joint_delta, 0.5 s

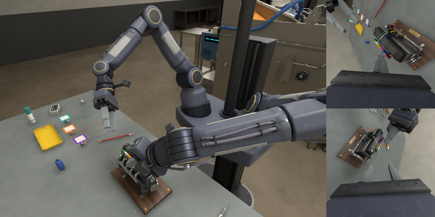R joints 2 27 1 94 40 46 8, 552 -96 1064, 31 72 -62, 48 44 76, 45. L joints 32 45 53 95 -18 33 46, 561 57 1017, 30 -70 -65, -39 53 -75, 0. Torso joints 523. Base. Camera 711 436 1461, -50 -68 -54, -79 61 -3

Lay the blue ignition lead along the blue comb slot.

L505536523471471540449500 B500500500
